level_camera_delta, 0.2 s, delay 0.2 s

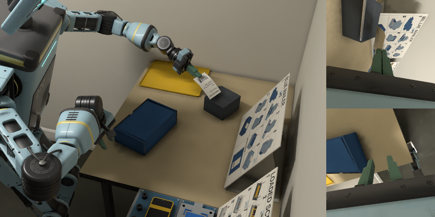R -205 990 1014, 16 96 21, -55 26 -79, 30. L 147 978 1408, 67 34 -65, 25 -94 -24, 0. Base. Camera 1131, 0 64 77, 100 0 0

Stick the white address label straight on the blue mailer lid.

R500500500 L467498478500496500500 B500500500
